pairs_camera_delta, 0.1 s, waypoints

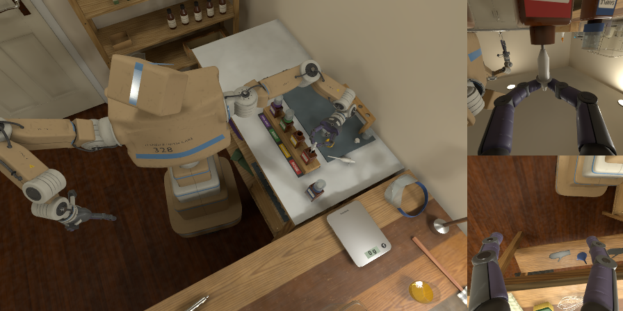R -511 245 953, 1 43 90, 97 -23 10, 126, tips 0 -74 146, 0 74 147. L 340 -50 1083, -67 65 -36, 74 60 -29, 7, tips 0 11 145, 0 -13 145. Base. Camera 1145, -1 -43 -90

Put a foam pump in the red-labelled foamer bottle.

R: position x=+0 y=+0 z=+0 rotation rx=-0.1 ry=+0.1 rz=+0.0 | L: position x=+0 y=+7 z=+15 rotation rx=-0.4 ry=+0.3 rz=-0.2 grip=-7 thumb thumb_x=+0 thumb_y=-9 thumb_z=-4 index index_x=+0 index_y=+14 index_z=-6 | base forward=+1 left=+0 turn_left=+0.0
